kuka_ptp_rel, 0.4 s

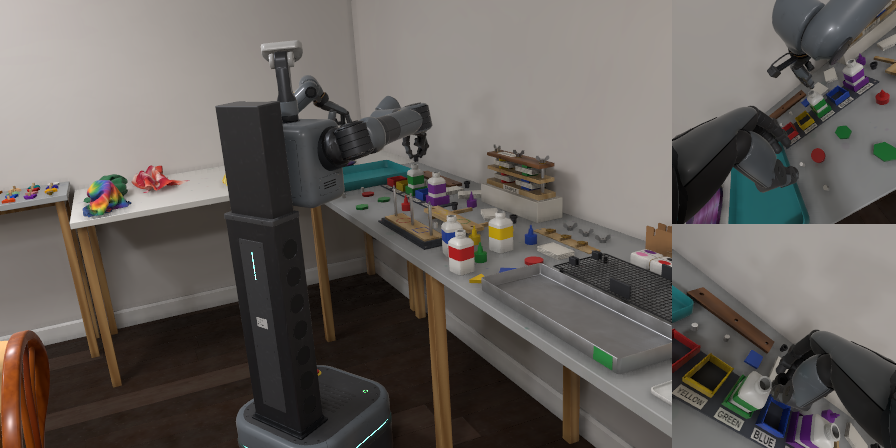R joints 91 29 -81 74 59 -87 97, 703 -10 166, -1 0 -100, 86 -51 -1, 16, tips 17 31 124, 25 63 125, 6 65 125, -14 43 56. L joints 40 60 -8 119 74 -92 16, 559 233 268, 0 0 -100, -86 51 0, 31, tips 17 -23 124, 26 -71 125, 6 -70 124, -13 -40 67. Torso joints 584. Base. Camera -1350 -1393 669, 71 64 -29, 64 -76 -10

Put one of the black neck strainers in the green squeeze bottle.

R: PTP_REL {A1 0.25, A2 -1.61, A3 -0.18, A4 -1.83, A5 -0.04, A6 0.15, A7 -0.42}
R: GRIP(1.9)
L: PTP_REL {A1 -0.09, A2 0.00, A3 0.07, A4 -0.10, A5 0.03, A6 0.05, A7 -0.13}
L: GRIP(30.9)
